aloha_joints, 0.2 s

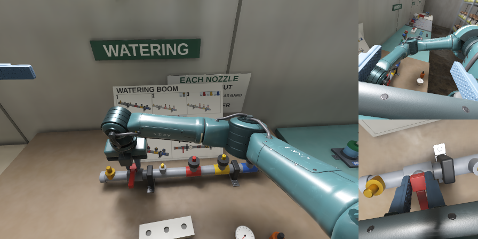R joints 70 7 -79 81 -120 93 82, 492 22 94, 16 -3 -99, -20 -98 0, 22. L joints 43 28 5 116 -59 88 -23, 362 141 449, -8 -99 -7, -100 8 0, 110. Torso joints 457. Base. Camera 113 -24 548, 77 -22 -60, -28 -96 0
[0.742, 0.495, 0.093, 2.017, -1.037, 1.534, -0.398, 1.00, 1.230, 0.128, -1.382, 1.417, -2.091, 1.628, 1.430, 0.20, 0.457, 0.000, 0.000, 0.000]

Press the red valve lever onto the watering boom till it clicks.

[0.739, 0.494, 0.094, 2.017, -1.037, 1.535, -0.400, 1.00, 1.232, 0.128, -1.379, 1.420, -2.088, 1.633, 1.432, 0.33, 0.457, 0.000, 0.000, 0.000]
